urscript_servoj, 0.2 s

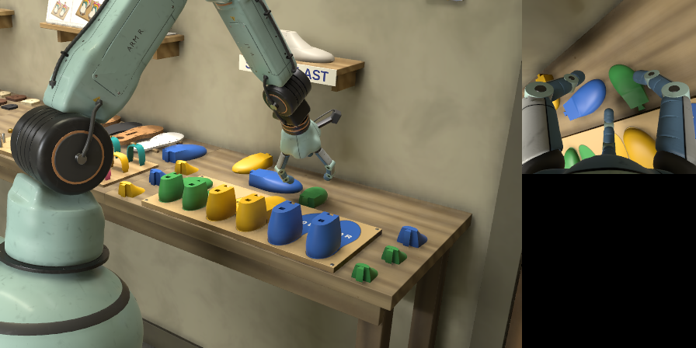R joints 15 23 113 84 15 58, 552 -94 74, 57 8 -82, -71 -45 -54, 79, tips 0 -47 147, 41 24 147, -41 24 146. Torso joints 205. Base. Camera -596 -747 552, 77 53 -35, 57 -82 3
servoj([0.2584, 0.3965, 1.9686, 1.4737, 0.2659, 1.0180])
rq_move(113)
set_thumb([0.000, -0.047, 0.147])
set_index([0.041, 0.024, 0.147])
set_middle([-0.041, 0.024, 0.146])
set_torso([0.205])
set_base([0.000, 0.000, 0.0000])

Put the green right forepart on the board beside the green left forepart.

servoj([0.2923, 0.4261, 1.9731, 1.7853, 0.3161, 0.9255])
set_thumb([0.000, -0.048, 0.147])
set_index([0.041, 0.023, 0.147])
set_base([0.000, 0.000, -0.0002])
